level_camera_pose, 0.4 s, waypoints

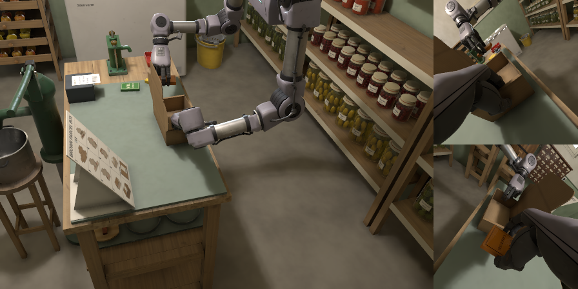R -167 799 1320, -1 100 0, 14 0 -99, 51, tips 15 13 124, 23 79 126, 5 79 125, -12 42 56, -28 39 51. L -64 872 1049, -5 99 16, 29 17 -94, 4, tips 16 -42 123, 22 -61 125, 5 -61 124, -12 -43 55, -28 -40 51. Base. Camera 1726, 4 66 75, 100 -6 0
R458700580499600500514500401051t500500500i500500500m500500500r500500500l500500500 L484718512495599516529517406004t500500500i500500500m500500500r500500500l500500500 B500500500

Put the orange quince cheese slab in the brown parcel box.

R466700560500600500528500404037t501513499i499494499m500493499l500500501 L484718512495599516529516406000t502487494i499509497m500507497 B500500499
